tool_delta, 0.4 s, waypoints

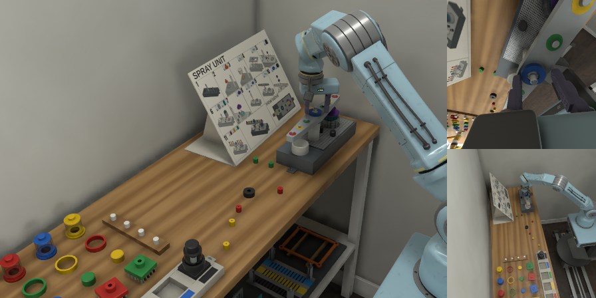R 215 659 1251, 0 100 1, 100 0 2, 45. Base. Camera 807, -2 53 85, 100 4 0

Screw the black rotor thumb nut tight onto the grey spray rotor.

R481481465500499500500 B500501500
